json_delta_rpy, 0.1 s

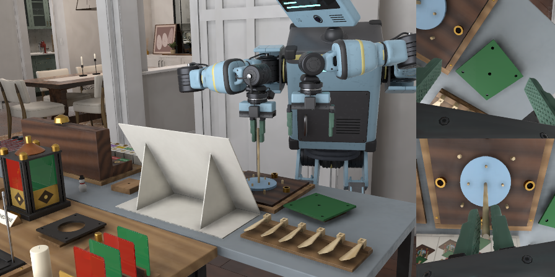R 428 -230 184, 0 0 -100, 13 99 0, 15. L 480 -59 222, 0 0 -100, 0 100 0, 110. Base. Camera 1906 20 551, -93 -27 -24, -26 96 -4

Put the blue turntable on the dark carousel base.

{"right": {"grip": 0.28}}
